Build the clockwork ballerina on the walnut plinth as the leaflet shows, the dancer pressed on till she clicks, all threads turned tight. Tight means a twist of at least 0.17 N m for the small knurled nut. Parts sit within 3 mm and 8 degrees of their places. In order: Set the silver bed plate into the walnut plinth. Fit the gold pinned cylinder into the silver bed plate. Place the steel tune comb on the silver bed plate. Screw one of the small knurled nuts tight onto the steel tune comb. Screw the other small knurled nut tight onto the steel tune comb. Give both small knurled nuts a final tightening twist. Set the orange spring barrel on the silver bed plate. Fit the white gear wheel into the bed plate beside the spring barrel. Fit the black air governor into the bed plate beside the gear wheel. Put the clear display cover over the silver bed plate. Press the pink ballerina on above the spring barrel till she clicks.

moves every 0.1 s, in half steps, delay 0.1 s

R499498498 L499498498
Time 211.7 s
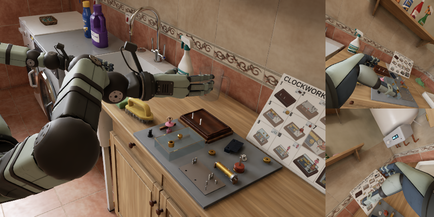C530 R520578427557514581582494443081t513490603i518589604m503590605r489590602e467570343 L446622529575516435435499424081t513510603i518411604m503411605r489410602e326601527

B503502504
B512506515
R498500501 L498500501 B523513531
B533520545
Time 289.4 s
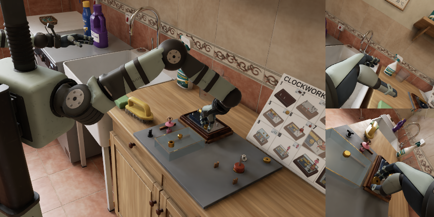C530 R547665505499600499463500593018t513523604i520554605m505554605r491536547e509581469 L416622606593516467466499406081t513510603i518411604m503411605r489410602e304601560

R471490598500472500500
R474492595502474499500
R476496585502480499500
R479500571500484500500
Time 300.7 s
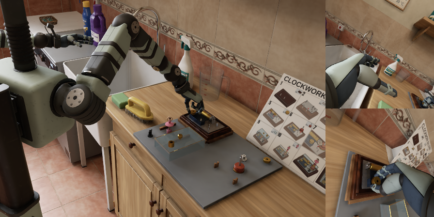C530 R538671537500600500598500479018t513524604i520554605m505555605r491536547e472573508 L415622606593515466466499406081t513510603i518411604m503411605r489410602e304601560

R499500498500604500500
R499500498500604500500
R499500498500604500500
R497500499500576500500t504513497i498491498r500501500
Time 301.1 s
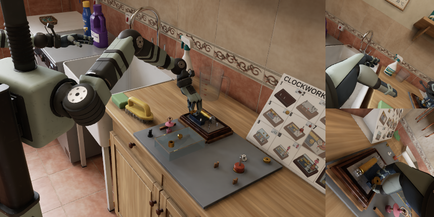C530 R538671538500600500554500416018t513524604i520554605m505555605r491536547e475588516 L415622606593515466466499406081t513510603i518411604m503411605r489410602e304601560

R497500499501534502500
hold
hold
R497500499
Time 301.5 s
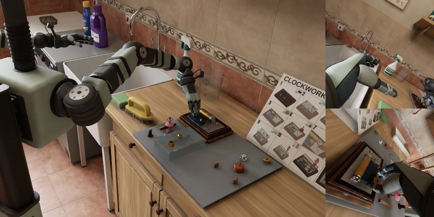C530 R538671538500600500531500405018t514525605i520555606m505555605r491537547e477600518 L415622606593515466466499406081t513510603i518411604m503411605r489410602e304601560

Rt501506499i499495499m500497499
Rt499500500i500499500m500501500
Rt500499500i500501500
Rt500499500
Rt500499500m500500499
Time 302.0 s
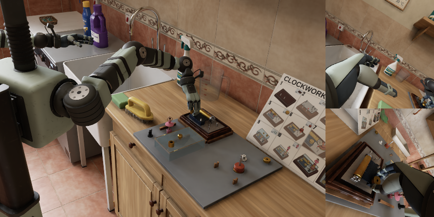C530 R538671538500600500532500405021t514524605i521557606m505557605r491537547e477600518 L415622606593515466466499406081t513510603i518411604m503411605r489410602e304601560

Rt500498500i499501500m500501500
Rt500495500i499505499m500505500r500500501
R499500498500500500500t499495500i499505499m500506500r500499504
Rr500498505
R500498496i500501500m500501500r500498506
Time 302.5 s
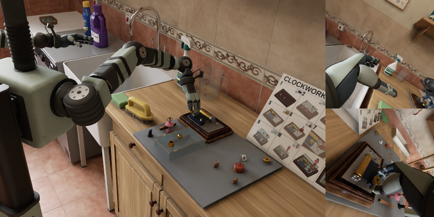C530 R538671538500600500532500405029t514520605i520561606m505562605r491536548e477600518 L415622606593515466466499406081t513510603i518411604m503411605r489410602e304601560

R501498493500474500500i500499500m500498500
R501498493500432500500m500497500r500499503e479424485
R500496494502406499500
R496498495502396499500
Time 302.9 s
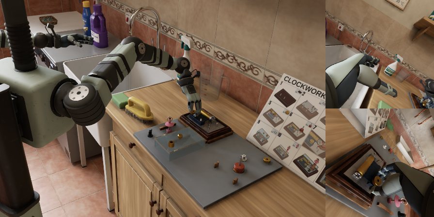C530 R538671538500600499553499415031t513518605i520561606m505562605r491534554e475592517 L416622606593515466466499406081t513510603i518411604m503411605r489410602e304601560

R498500496500396500500r500500501
R501500497500396500500
R503500497502396499500
R500500496503396501500
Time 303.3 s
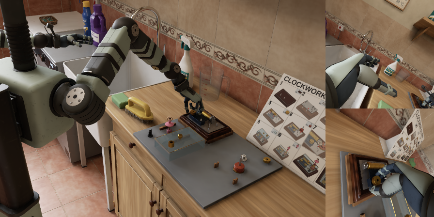C530 R538671538499600499597500476030t513518605i520561606m505561605r491534555e472575510 L415622606593515466466499406081t513510603i518411604m503411605r489410602e304601560

R500498496503396501500
R503498497502396499500
R503498497502396499500
R503498497502396499500
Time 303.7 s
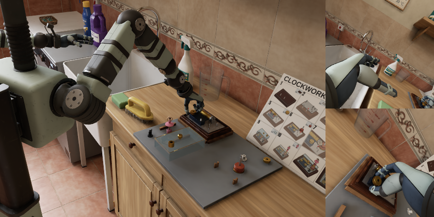C530 R537671537499600499587501550030t513518605i520561606m505561605r491534556e479568499 L415622606593515466466499406081t513510603i518411604m503411605r489410602e304601560

R504498498502396499500
R504500498500396500500
R503500497500394500500
R503500497501394502500
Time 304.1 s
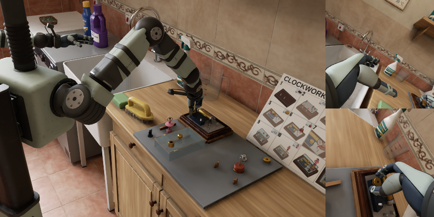C530 R537671538499600499528501596030t513518605i520561606m505561605r491534556e494572489 L415622606593516466466499406081t513510603i518411604m503411605r489410602e304601560

R500500496501396502500
R498502496500398500500
R500500496499422498500
R504498494500462500500
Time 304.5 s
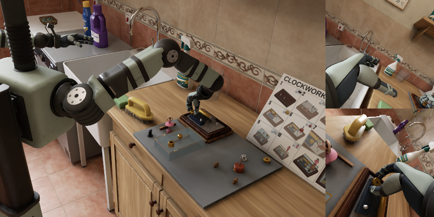C530 R538671538499600500453500588030t513518605i520561606m505561605r491534556e507589485 L415622606593516467466499406081t513510603i518411604m503411605r489410602e304601560

hold
hold
R495498498
hold
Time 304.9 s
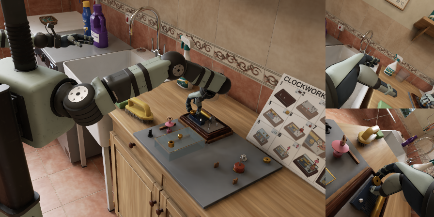C530 R538671538499600499439500579030t513518605i520561606m505561605r491534556e510595483 L416622606593516466466499406081t513510603i518411604m503411605r489410602e304601560

hold
hold
hold
Rt500504500i500496500m500497500
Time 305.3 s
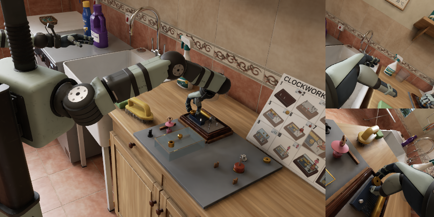C530 R538671538499600499439500579030t513518605i520561606m505561605r491534556e510595483 L416622606593516466466499406081t513510603i518411604m503411605r489410602e304601560

Rt500506500i500494500m500496501
Rm500496500
Rt500505500i500494500m500495500
Rt499500500i500494500m500494500
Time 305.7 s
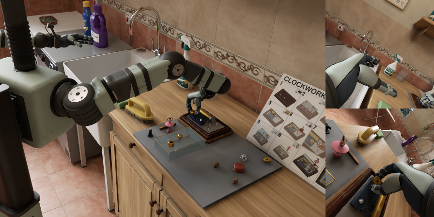C530 R538671538499600499439500579022t513522605i520556606m505557605r491534556e510595483 L415622606593516466466499406081t513510603i518411604m503411605r489410602e304601560

Ri500499500
Rt500507498i500497499m500498499
Rt501514496i499495498m500497498r500500498
Rt501516496i499494498
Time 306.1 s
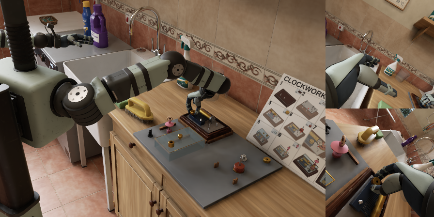C530 R538671538499600499439500579020t513522605i520554606m506555606r491534556e510595483 L415622606593515466466499406081t513510603i518411604m503411605r489410602e304601560

Rm499495498r500500497
Ri499493498m499494497
Ri499492498r500500498
Rt502514496r500500498
Rr500500498
R496500500500522500500m500494498r500500498e488470503
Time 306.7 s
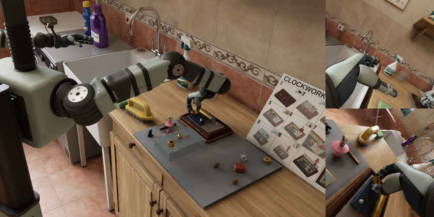C530 R538671538499600499439500579018t512524605i520554606m505555605r491534552e510595483 L415622606593516466466499406081t513510603i518411604m503411605r489410602e304601560

R494500502500560500500t502515496r500500498
R496498500501588497500r500501498
R497498499499600498500
R497500499499604498500
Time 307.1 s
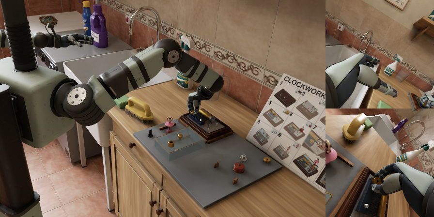C530 R538671538499600500472500596018t512523605i520553605m505554605r491534549e504583484 L416622606593516466466499406081t513510603i518411604m503411605r489410602e304601560

R497500499499606498500t503516495r500501498
R497500499500606500500
R497500497500606500500
R497500497500606500500
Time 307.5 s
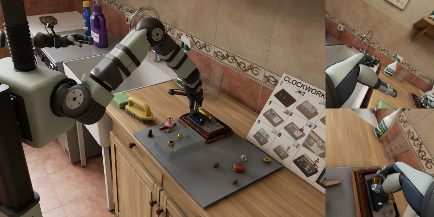C530 R538671538499600500546501589017t512524605i520553606m505555605r491535547e491570490 L415622606593516466466499406081t513510603i518411604m503411605r489410602e304601560

R497500499500604500500
R497500499499606498500
R499500498499606498500
R499500498500606500500t504514496i498491497m500492497r500501500
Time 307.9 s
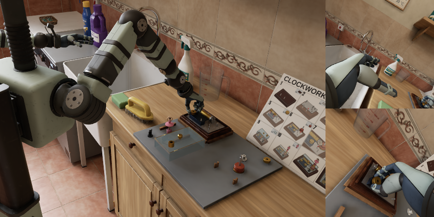C530 R538671538499600500595501532017t512525604i520554606m505556605r491536547e477569501 L415622606593515466466499406081t513510603i518411604m503411605r489410602e304601560

R499500498500606500500
R499500498500606500500
R499500498500608500500
R499500498500606500500
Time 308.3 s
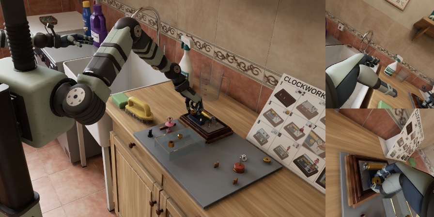C530 R538671538500600500590500457017t514525604i520554606m505555605r491536547e474578511 L415622606593515466466499406081t513510603i518411604m503411605r489410602e304601560

R499500498500606500500
R497500499500588500500
R496502500500548500500t501515496m500494498
hold
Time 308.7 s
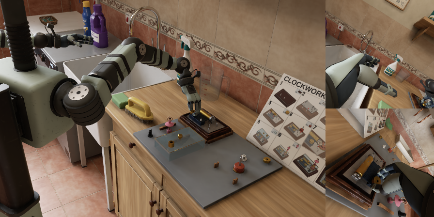C530 R538671538500600500537499407017t514525605i520554606m505555605r491537547e477598518 L415622606593515467466499406081t513510603i518411604m503411605r489410602e304601560

R497500499
hold
hold
Rt500508497i499494498m500495498
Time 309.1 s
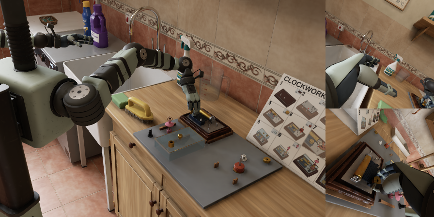C530 R538671538501600500531499405017t514525605i520555606m505555605r491537547e477601518 L415622606593515466466499406081t513510603i518411604m503411605r489410602e304601560

Rt500501500i500499500m500499500
Rt500499500i500501500m500501500
Rt500499500
Rt500499500
Rt500498500i499500500m500500499
Rt500496500i499503500m500503500
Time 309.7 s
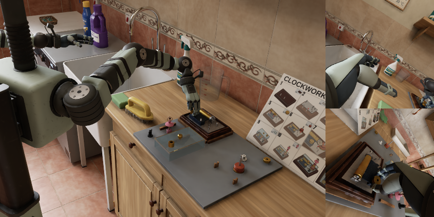C530 R538671538501600499531499405021t514524605i520558606m505558606r491537547e477601519 L415622606593515466466499406081t513510603i518411604m503411605r489410602e304601560

Rt500494500i499504499m500505499r500498503
Rt499495500m500505500r500499504
Ri500502499m500502500r500499504
R501498493500486500500i501500500m500499500r500499505
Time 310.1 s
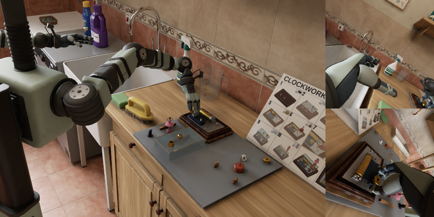C530 R538671539500600499532499405030t514519605i519561605m505562605r491535549e477601519 L415622606593515466466499406081t513510603i518411604m503411605r489410602e304601560

R501498491500446500500i501499500r500499504
R501498493500412500500r500499504e482402471
R498496494502396499500
R497498497502396499500
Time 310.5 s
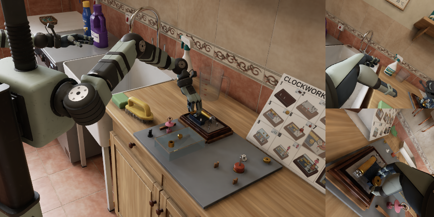C530 R538671538500600499563499422031t513518605i520561605m505561605r492534554e476589515 L415622606593515466466499406081t513510603i518411604m503411605r489410602e304601560

R499498498500396500500
R501502497500396500500
R503500497502398499500
R501500497502398499500
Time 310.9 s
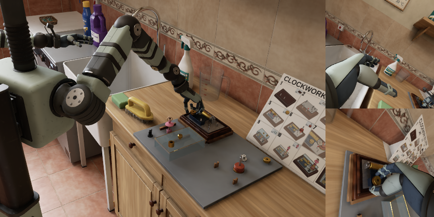C530 R538671538500600499599500489031t513518605i520561605m505561605r492534555e474573507 L415622606593515466466499406081t513510603i518411604m503411605r489410602e304601560

R500498496500396500500
R502498495500396500500
R503498497500396500500
R506498498502396499500
